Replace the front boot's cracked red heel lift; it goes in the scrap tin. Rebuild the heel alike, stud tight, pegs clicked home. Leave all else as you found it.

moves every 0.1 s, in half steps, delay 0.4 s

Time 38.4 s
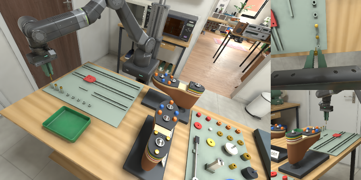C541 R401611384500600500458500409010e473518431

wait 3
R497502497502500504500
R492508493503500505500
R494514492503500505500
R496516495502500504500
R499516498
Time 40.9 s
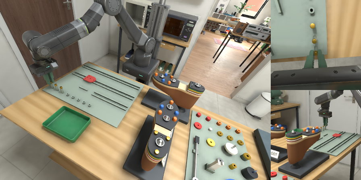C541 R399624382496600502458500409010e471524426

hold
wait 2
R503488501
R503478501
R503466501
R504460500
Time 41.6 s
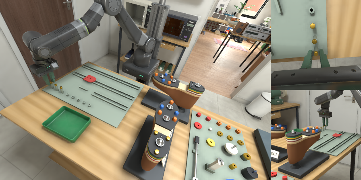C541 R399624382496600502458500409020e471524426

R525454497
R553452495500500500514
R581452494500502500500
R598458492500504500500
R608466490499506498500
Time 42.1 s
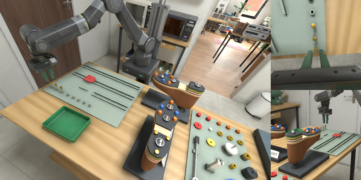C541 R401616382496600502458500409020e474519428

R610470489499506498500
R610470491
R609470492500504500500
R609472492499506498500
R609472492
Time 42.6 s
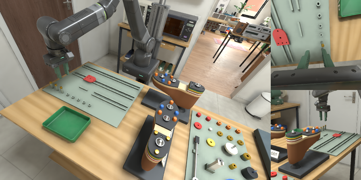C541 R427606379496600502454500411034e491504433

R608472490499504498500
R610472489499504498500
R610472489499504498500
R609472492499504498500
R609472492501504497500
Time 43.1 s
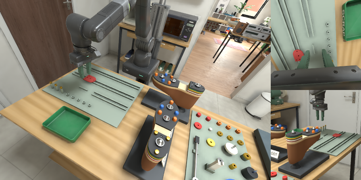C541 R456598376497600501451499413034e508494439

R608472490501506497500
R608472490
R609470492499504498500
R607472493499504498500
R606474491499504498500
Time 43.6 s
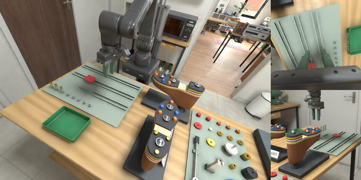C541 R486591373498600502447500415034e522488446

R608474490499506498500
R608474490499506498500
R609476492499504498500
R609478492499504498500
R608478490
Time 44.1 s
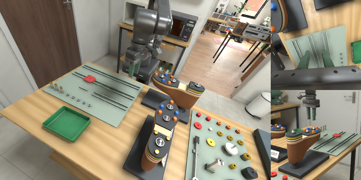C541 R516583370498600501443500418034e533486452

R608480490499504498500
R608482490499504498500
R609484492499504498500
R609484492499504498500
R608484490499504498500
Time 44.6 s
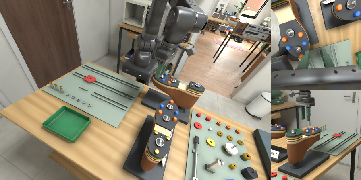C541 R546577367499600500440500420034e541486453

R603490490499504498500
R598496492499506498500
R579508494
R557518496
R530530497
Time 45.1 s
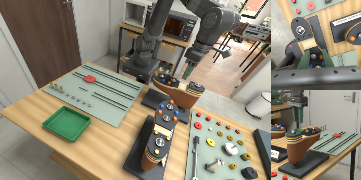C541 R576574364499600500437499422034e552488449

R507536501
R497532503
R496524502
R499514503
hold
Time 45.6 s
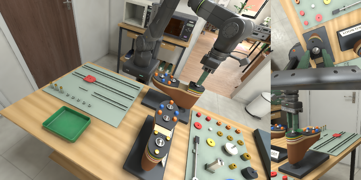C541 R589580363499600500436500423034e559492445

hold
R498498501500500500466
hold
hold
hold
hold
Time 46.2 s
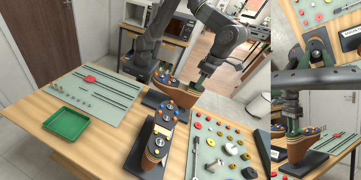C541 R589584363500600500436500423034e559492444

hold
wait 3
R499498503500458500500
R499498503500416500500
R499498503500402500500
R499498503500402500500
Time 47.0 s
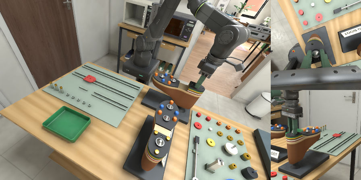C541 R589584362500600500436500424023e559492444

R499498503502402499500
R498498501502402499500
R498498501500402500500
R498498501500402500500
R498498501500402500500
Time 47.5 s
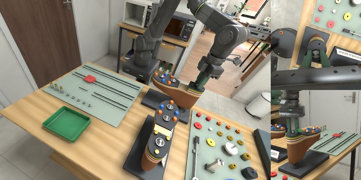C541 R589583363500600500516500401023e559492444

R498498501500402500500
R500498500500400500500
R500498500500400500500
R500498500500402500500
R500498500499410498500
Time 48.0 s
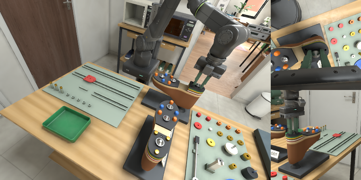C541 R589583363500600501589500454023e559492444

R500498500499442498500
hold
hold
hold
R500498500499500498510
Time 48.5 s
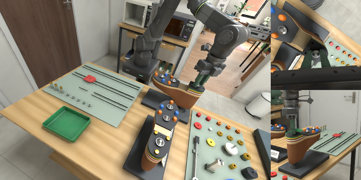C541 R589583363499600501595500532022e559492444

R500498500499500498509
hold
hold
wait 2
R499500503498526501500
R499500503498570501500
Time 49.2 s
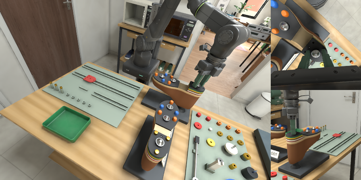C541 R589583362500600500594500533031e559492444

R499498503500600500500
R498498501500610500500
R498498501500612500500
R499498503500610500500
R499498503500610500500
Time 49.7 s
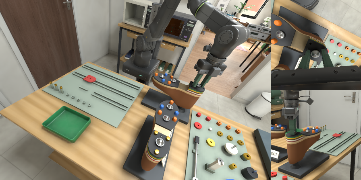C541 R589583363500600500599500489031e559492444

R499500503500610500500
R498500501498612501500
R498498501498612501500
R499498503500610500500
R499498503500610500500
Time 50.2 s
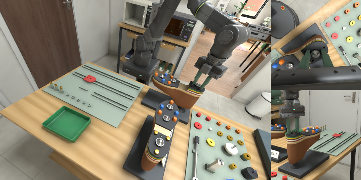C541 R589583363500600500540500409031e559492444

R499498503500610500500
R499498503500610500500
R498498501500612500500
R498500501498612501500
R499500503498610501500
